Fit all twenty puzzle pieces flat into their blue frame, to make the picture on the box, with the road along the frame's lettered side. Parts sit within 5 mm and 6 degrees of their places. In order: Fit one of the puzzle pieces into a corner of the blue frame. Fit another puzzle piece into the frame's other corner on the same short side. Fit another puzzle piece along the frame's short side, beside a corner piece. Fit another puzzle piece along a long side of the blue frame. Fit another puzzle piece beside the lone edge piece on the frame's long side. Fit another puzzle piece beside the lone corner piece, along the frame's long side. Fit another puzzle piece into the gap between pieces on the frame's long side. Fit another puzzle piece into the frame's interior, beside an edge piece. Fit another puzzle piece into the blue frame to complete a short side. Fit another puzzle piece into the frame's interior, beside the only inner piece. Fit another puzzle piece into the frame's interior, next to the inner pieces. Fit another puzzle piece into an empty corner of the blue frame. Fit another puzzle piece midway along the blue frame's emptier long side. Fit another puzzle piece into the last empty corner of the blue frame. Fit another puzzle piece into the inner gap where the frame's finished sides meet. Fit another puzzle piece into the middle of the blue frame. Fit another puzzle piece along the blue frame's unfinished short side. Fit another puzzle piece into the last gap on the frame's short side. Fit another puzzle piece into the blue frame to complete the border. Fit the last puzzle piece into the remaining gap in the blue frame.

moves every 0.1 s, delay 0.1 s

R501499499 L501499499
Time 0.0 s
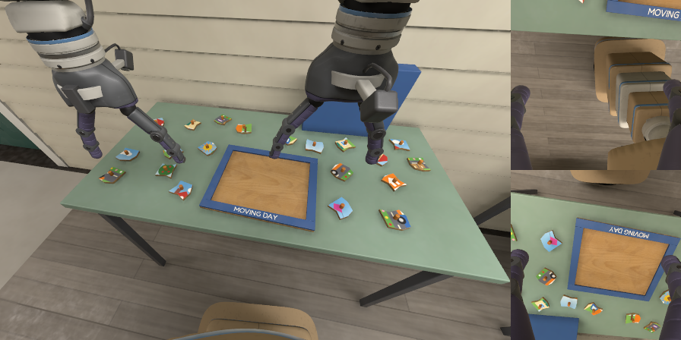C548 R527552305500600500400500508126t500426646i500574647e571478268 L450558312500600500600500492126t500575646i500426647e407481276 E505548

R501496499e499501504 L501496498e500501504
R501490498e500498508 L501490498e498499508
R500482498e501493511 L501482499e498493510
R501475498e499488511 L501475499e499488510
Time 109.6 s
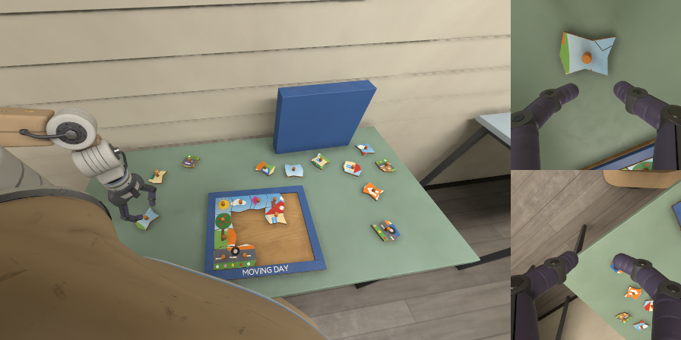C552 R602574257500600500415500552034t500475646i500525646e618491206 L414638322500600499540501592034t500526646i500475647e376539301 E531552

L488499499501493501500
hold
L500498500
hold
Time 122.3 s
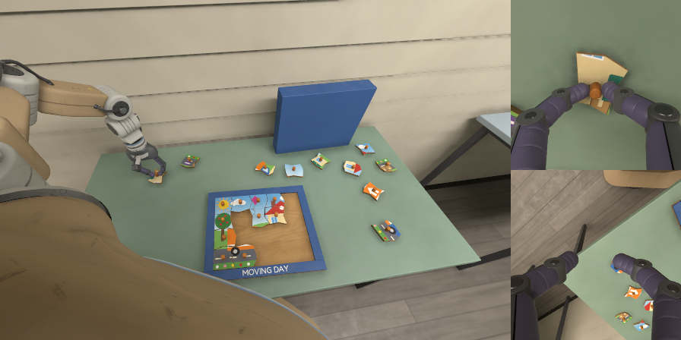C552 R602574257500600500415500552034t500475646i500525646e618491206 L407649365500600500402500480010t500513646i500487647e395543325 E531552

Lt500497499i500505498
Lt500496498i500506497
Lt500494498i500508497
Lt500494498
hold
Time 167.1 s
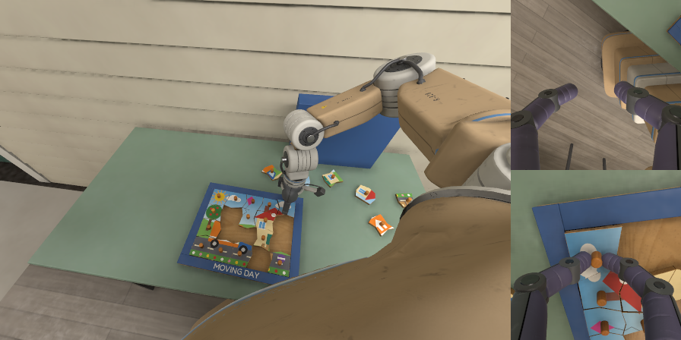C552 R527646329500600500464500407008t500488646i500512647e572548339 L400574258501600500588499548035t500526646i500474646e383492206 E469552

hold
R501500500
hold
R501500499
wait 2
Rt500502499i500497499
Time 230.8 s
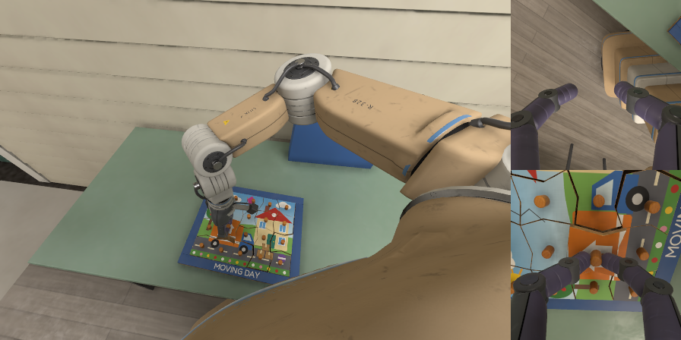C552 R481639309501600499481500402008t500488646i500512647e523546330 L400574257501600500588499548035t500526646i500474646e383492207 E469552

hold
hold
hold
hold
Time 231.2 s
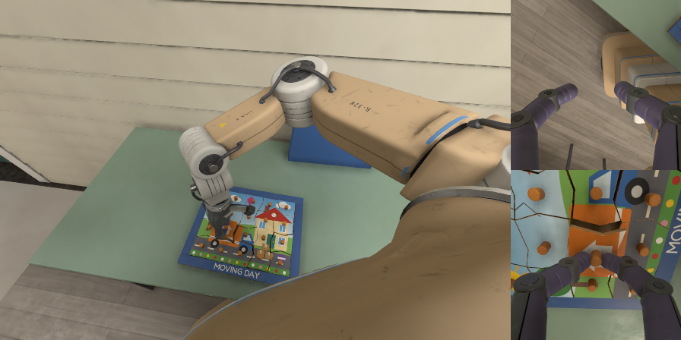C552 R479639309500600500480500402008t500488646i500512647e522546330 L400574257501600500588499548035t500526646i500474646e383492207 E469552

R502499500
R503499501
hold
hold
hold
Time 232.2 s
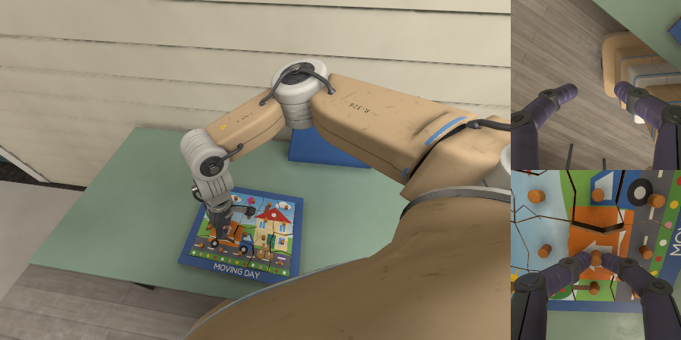C552 R480641309500600500480500402008t500488646i500512647e522547330 L400574257501600500588499548035t500526646i500474646e383492207 E469552

R501505500
R501505500500501500500
R501504500
R501504500
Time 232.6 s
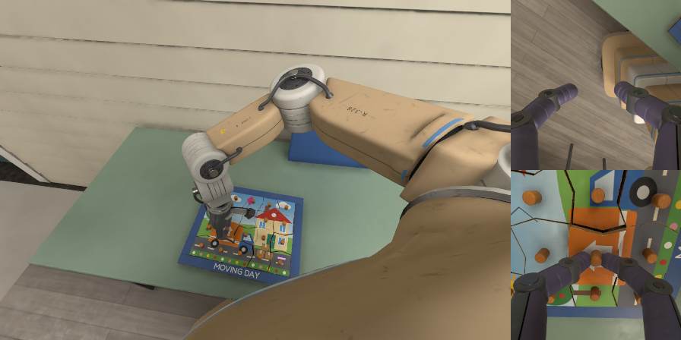C552 R480644309501600500478500402008t500488646i500512647e522549329 L400574257501600500588499548035t500526646i500474646e383492207 E469552

R501505499
R502505499
R502504500
R501503500
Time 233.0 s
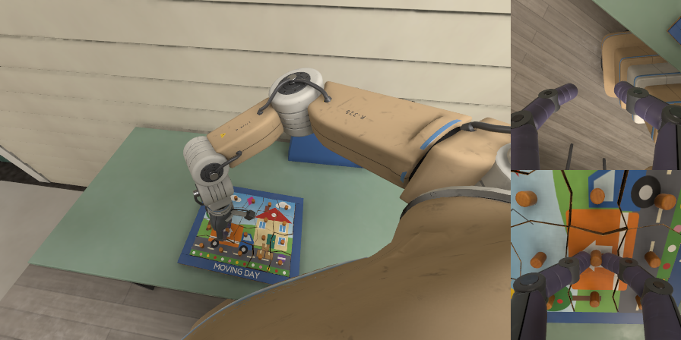C552 R480646309501600500478500402008t500488646i500512647e521550329 L400574257501600500588499548035t500526646i500474646e383492207 E469552

hold
R501500499
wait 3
Rt500502499i500497499
Rt500499500i500501500
R501498500t500497500i500503500
Rt500496500i500505500
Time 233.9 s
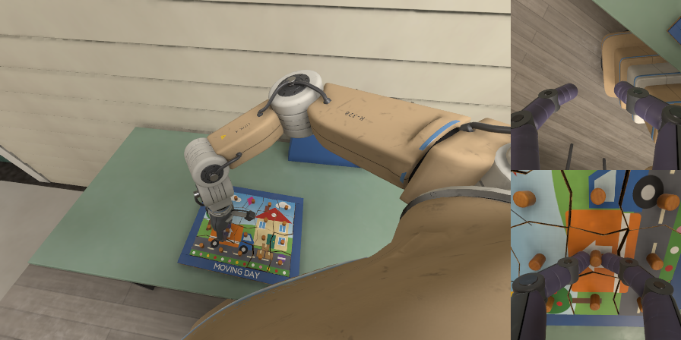C552 R480647309501600500478500402010t500486646i500513647e521551328 L400574257501600500588499548035t500526646i500474646e383492207 E469552

Rt500488500i500513500
R502499499i500511500
hold
hold
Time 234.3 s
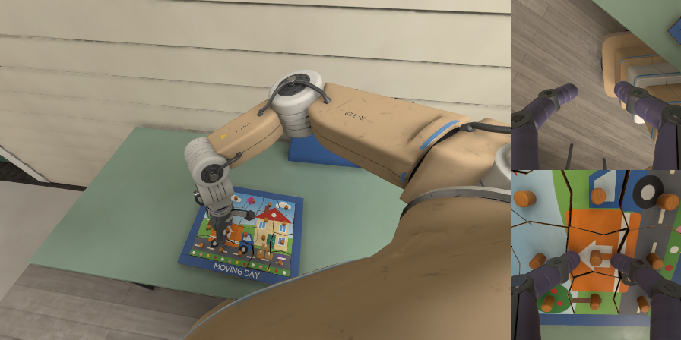C552 R480647309501600500478500402032t500475646i500523647e521551328 L400574257501600500588499548035t500526646i500474646e383492207 E469552

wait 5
R501498500
R501493500
R501486500
R502479499
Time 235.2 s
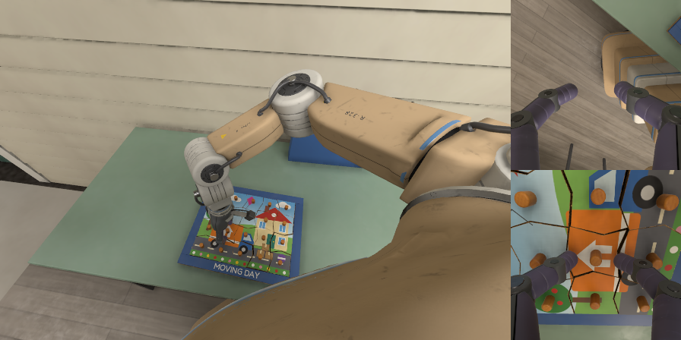C552 R480646309500600500478500402035t500474646i500525647e522551329 L400574257501600500588499548035t500526646i500474646e383492207 E469552

R502474499e501480504
R501478500e498479502
R501489500
R501497499500500500500
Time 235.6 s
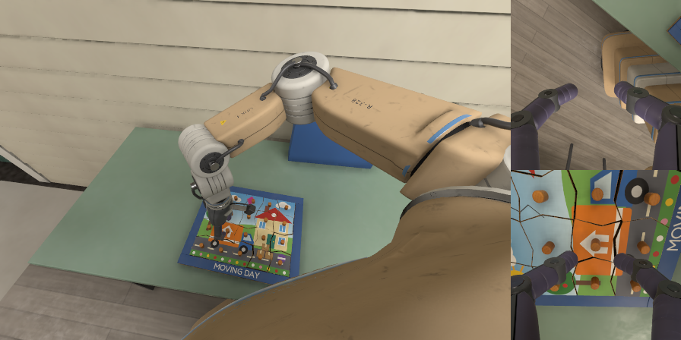C552 R480637309500600500478500402035t500474646i500525647e522544330 L400574257501600500588499548035t500526646i500474646e383492207 E469552

hold
R502499500t500499500i500502500
R505496501500499500500t500487500i500514500
R510492502500497500500t500476500i500524500
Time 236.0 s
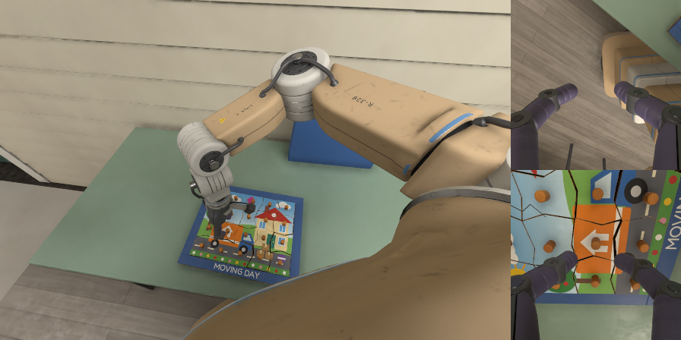C552 R480637309500600500478500402037t500473646i500526647e522543330 L400574257501600500588499548035t500526646i500474646e383492207 E469552

R519484506500493501500
R529476510500489500500t500488499e524475514
R537470513500486500500e532465515
R540469513499485500500
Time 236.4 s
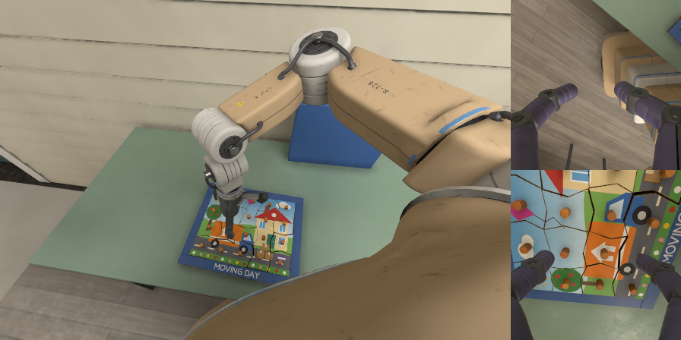C552 R488630312500600501490501401082t500450646i500548647e528537334 L400574257501600500588499548035t500526646i500474646e383492206 E469552

R540468513499484499500
R540468513500484499500
R540468513500485499500e543472504
R540468513500485499500e545467500
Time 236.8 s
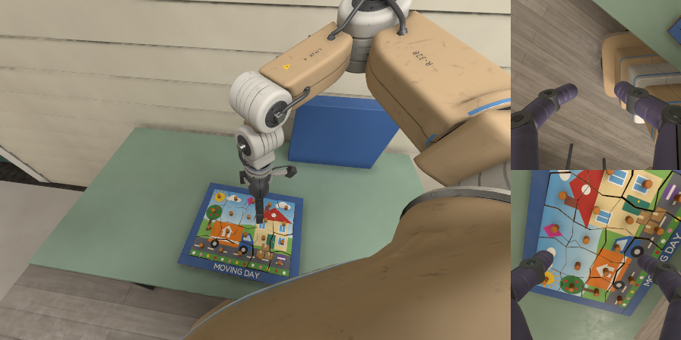C552 R504617318499600501512501401083t500450646i500549647e545526339 L400574257501600500588499548035t500526646i500474646e383492206 E469552

R540468513500485499500e546470496
R537469512500485499500e545478494
R530476510499488499500e538487494
R520483507499492499500
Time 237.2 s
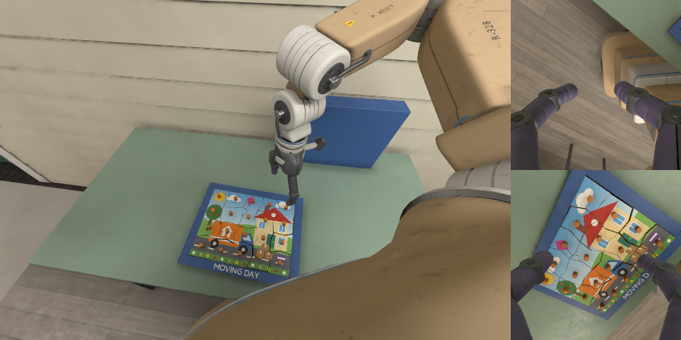C552 R520605323499600501532501405083t500450646i500549647e564514338 L400574257501600500588499548035t500526646i500474646e383492206 E469552

R511491504500496499500
hold
R501498499
hold
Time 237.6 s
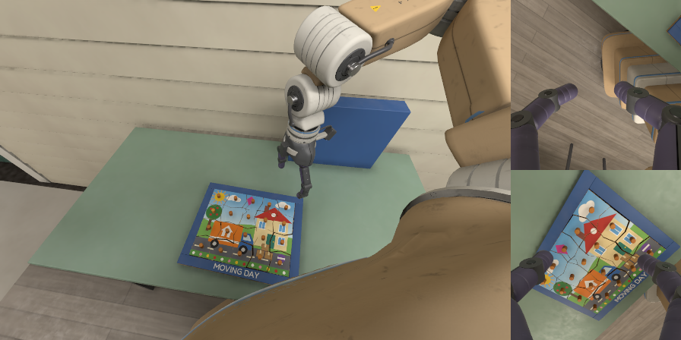C552 R523602325500600500537500407083t500450646i500549647e572512336 L400574258501600500588499548035t500526646i500474646e383492207 E469552

hold
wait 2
R499499498
hold
hold
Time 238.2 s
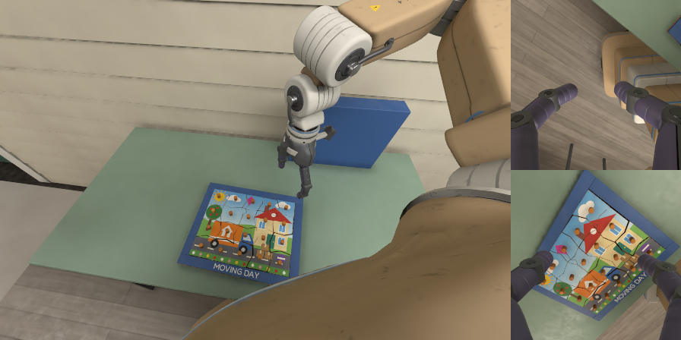C552 R523602325500600500537500407083t500450646i500549647e571512336 L400574258501600500588499548035t500526646i500474646e383492207 E469552

hold
hold
hold
hold
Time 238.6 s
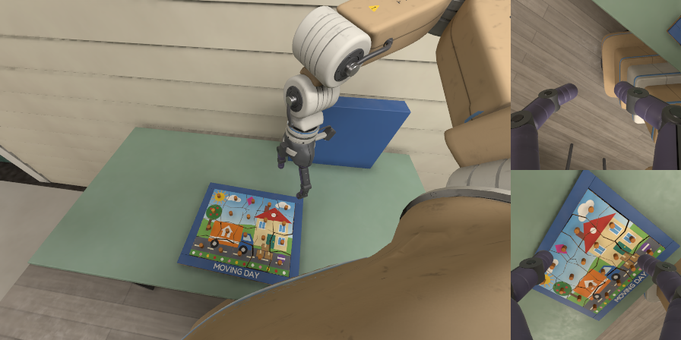C552 R523602324500600500537500407083t500450646i500549647e571511336 L400574258501600500588499548035t500526646i500474646e383492207 E469552

hold
hold
hold
hold
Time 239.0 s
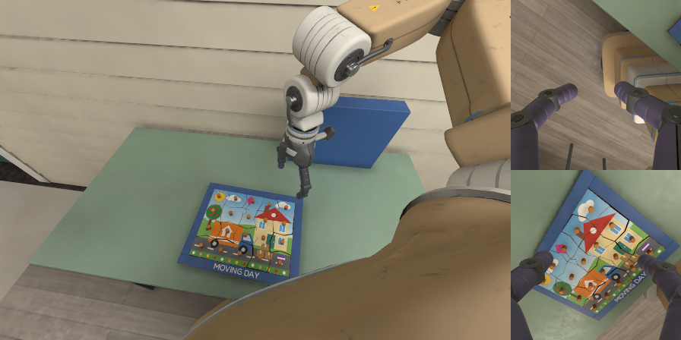C552 R523602324500600500537500407083t500450646i500549647e571511336 L400574258501600500588499548035t500526646i500474646e383492207 E469552

done
